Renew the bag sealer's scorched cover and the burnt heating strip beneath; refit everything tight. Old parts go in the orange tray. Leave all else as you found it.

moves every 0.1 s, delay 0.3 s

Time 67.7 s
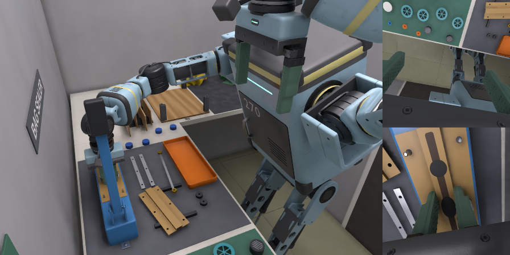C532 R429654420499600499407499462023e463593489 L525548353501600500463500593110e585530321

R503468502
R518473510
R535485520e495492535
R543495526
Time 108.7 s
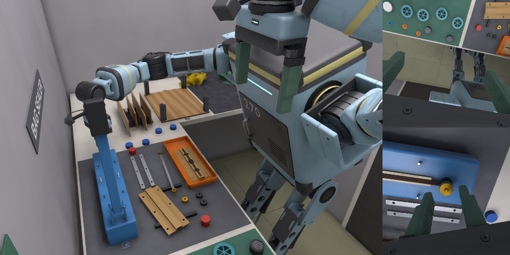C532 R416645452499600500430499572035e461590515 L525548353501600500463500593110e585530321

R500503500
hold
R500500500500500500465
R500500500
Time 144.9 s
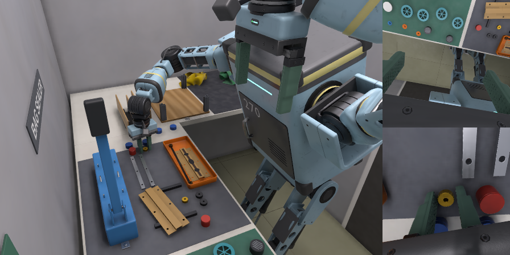C532 R447673488500600500415500447028e478596554 L525548353501600500463500593110e585530321

R500493500
R500484500500499500500
R500472500500497500500
R499462499500494500500
R497454496500491500500e498481502
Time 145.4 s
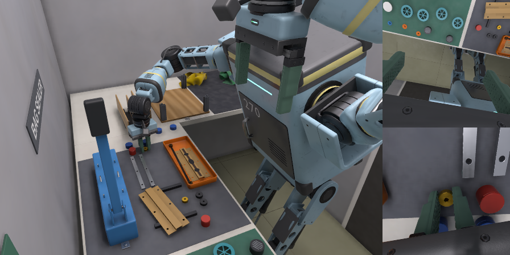C532 R447672488500600500415500447018e478595555 L525548353501600500463500593110e585530321

R492451492500489500500
R482458481500488499500
R473469470500487499500
R468481463500488500500
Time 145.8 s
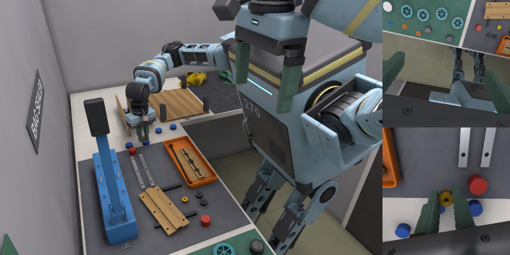C532 R447659488500600500419500441018e478589556 L525548353501600500463500593110e585530321

R465487460499489500500
R465491461499489500500
R465493461500489501500e482495452
R467496463500490501500e486495453
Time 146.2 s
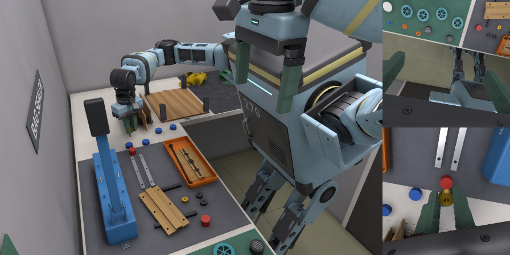C532 R438642478500600500432500427018e470586544 L525548353501600500463500593110e585530321

R470499467499491501500e490498457
R481507480500493501500
R492512492500495501500
R498510499
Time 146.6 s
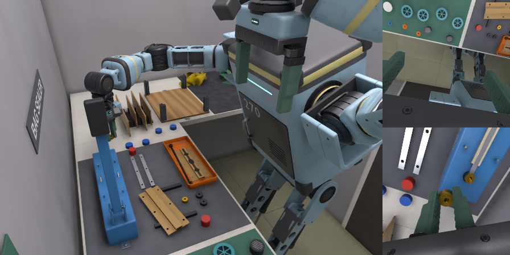C532 R421638458501600500446500416018e462584523 L525548353501600500463500593110e585530321

hold
hold
hold
R500504500
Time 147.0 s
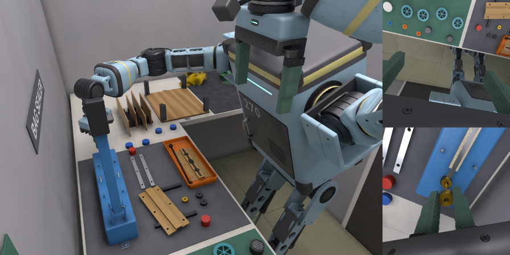C532 R416641452500600499453499412018e461586515 L525548353501600500463500593110e585530321

R500509500500500501500
R500512500
R500512501
R501511501
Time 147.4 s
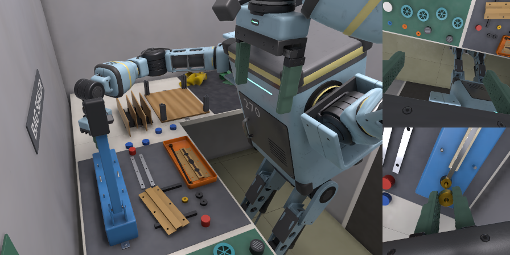C532 R416641452500600499453499412018e461586515 L525548353501600500463500593110e585530321

R500508500
R500504500501500500500
hold
R500500500
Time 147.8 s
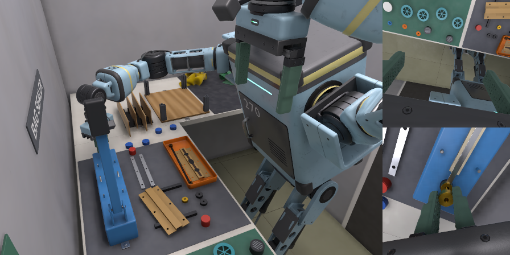C532 R416646453499600499453499412018e461589516 L525548353501600500463500593110e585530321

hold
R500501500
R500505500
R500509500500503500500
R500506500500519500500
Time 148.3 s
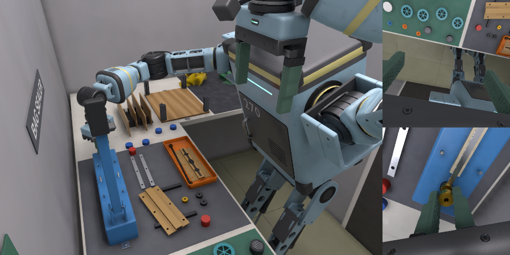C532 R416648452499600500453499412018e461589515 L525548353501600500463500593110e585530321

R500502500500536501500e500500501
R500502500500544501500
R500502501500543500500
R500502501500527500500
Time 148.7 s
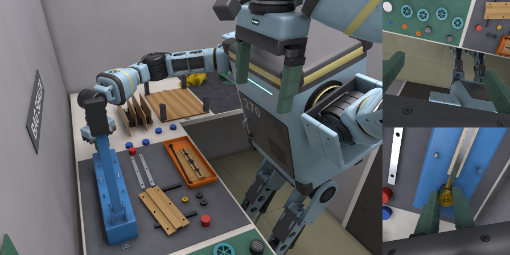C532 R416650452499600500437499423018e461590515 L525548353501600500463500593110e585530321

hold
hold
hold
R500502501500500500510
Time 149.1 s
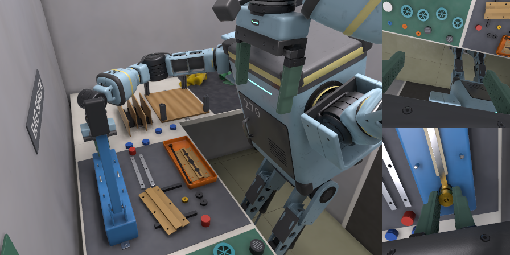C532 R416650452499600500408499462018e461591515 L525548353501600500463500593110e585530321

R500502501500500500505
hold
hold
R503499496500498500500
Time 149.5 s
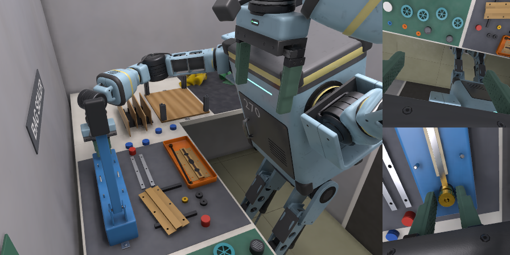C532 R416650452499600500408499462028e461591515 L525548353501600500463500593110e585530321

R508499490500495500500
R505499497500492500500
R495499515500491500500
R488499522500491500500
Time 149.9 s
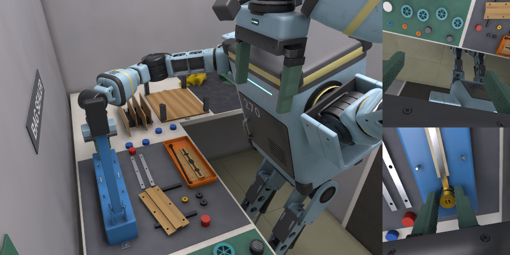C532 R416650452499600500408499461023e461591515 L525548353501600500463500593110e585530321

R488500512500491499500
R497500493500491499500e498496490
R510500476500491500500
R516499477500490501500
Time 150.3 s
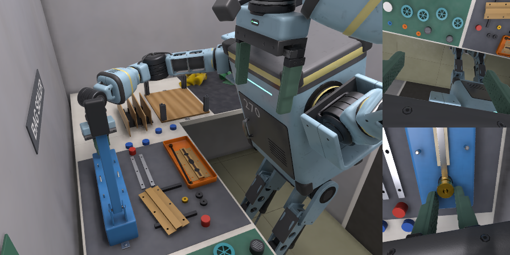C532 R414650456498600500415498448023e462591517 L525548353501600500463500593110e585530321

R514499491500491501500
R502500509500491500500
R486501522500491499500
R480500520500491499500
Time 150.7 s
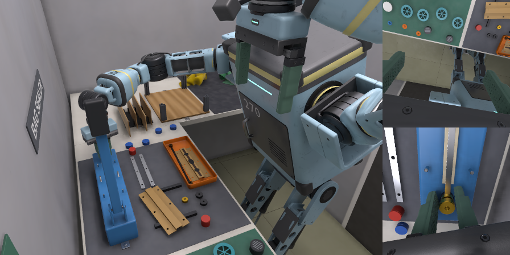C532 R418650449498600500423498436023e461590513 L525548353501600500463500593110e585530321

R485500508500491500500
R499500491500491500500
R516500480501491500500
R522500483500491501500
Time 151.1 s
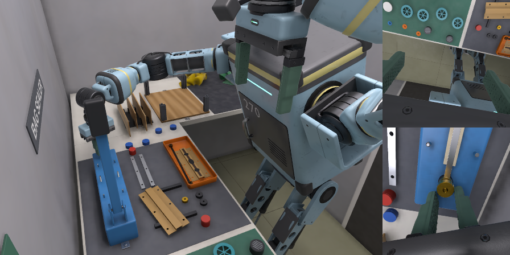C532 R413650456499600499433499426023e461590516 L525548353501600500463500593110e585530321

R516499494499491501500
R500500508500492500500
R481501517500492499500e500496502
R476501514500493499500
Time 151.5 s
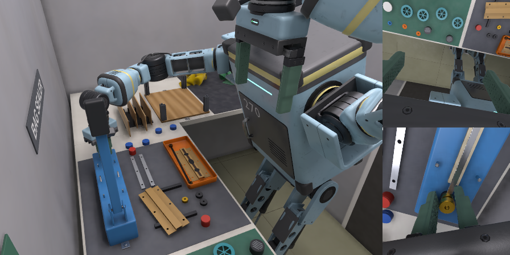C532 R419650450498600500444499417023e461591514 L525548353501600500463500593110e585530321

R484500504
R501500492
R520499484
R525500487
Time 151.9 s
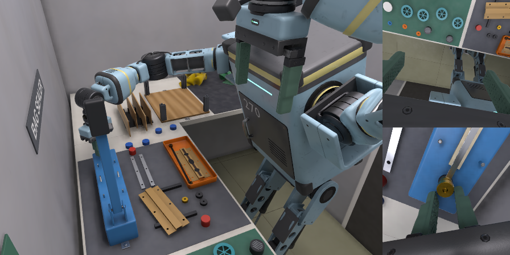C532 R412650455499600500453499412023e461590515 L525548353501600500463500593110e585530321

R517500495
R499500508
R480500516
R475500513
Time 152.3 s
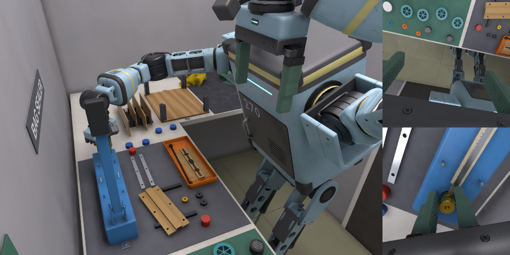C532 R418650451499600500454499411023e461590514 L525548353501600500463500593110e585530321

R484500504
R501500492
R519500484
R525500486e501498506
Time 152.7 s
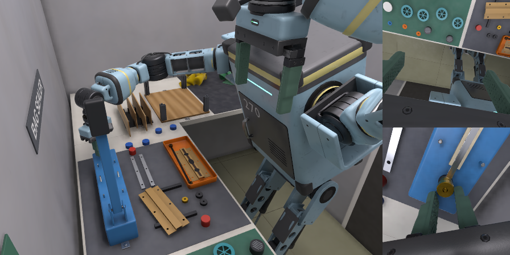C532 R413650454499600499453499412023e461590515 L525548353501600500463500593110e585530321

R517500495
R499500508
R481501516
R477500513
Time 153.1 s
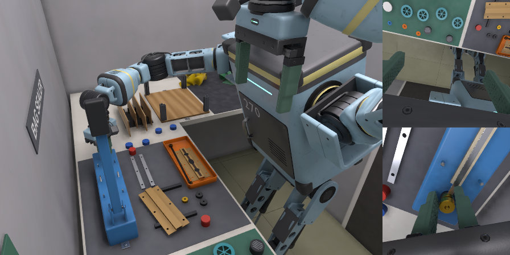C532 R419650450499600500453499411023e461590514 L525548353501600500463500593110e585530321

R486500503
R501500491
R516499486
R520499489
